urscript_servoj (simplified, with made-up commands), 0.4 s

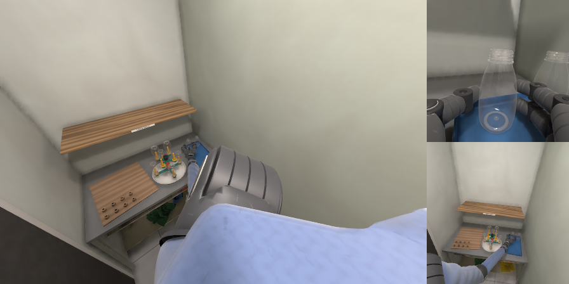R joints 18 20 69 47 -6 11 78, 573 -1135 832, 45 -89 -10, -89 -45 0, 49, tips 0 -37 177, 15 34 178, -15 36 178. Torso joints 932. Base. Head -77 38. Camera 74 -94 1760, 18 -76 -62, -97 -23 0
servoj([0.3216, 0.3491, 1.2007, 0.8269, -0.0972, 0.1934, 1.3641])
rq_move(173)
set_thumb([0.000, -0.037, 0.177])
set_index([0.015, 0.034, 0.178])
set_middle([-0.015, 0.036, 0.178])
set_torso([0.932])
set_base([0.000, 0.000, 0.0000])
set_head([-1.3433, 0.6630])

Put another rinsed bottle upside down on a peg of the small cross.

servoj([0.1955, 0.2885, 1.1032, 1.0714, -0.0874, 0.0961, 1.2240])
rq_move(198)
set_thumb([0.000, -0.027, 0.175])
set_index([0.015, 0.029, 0.177])
set_middle([-0.015, 0.028, 0.176])
set_base([0.000, 0.000, -0.0001])
set_head([-1.3423, 0.6627])
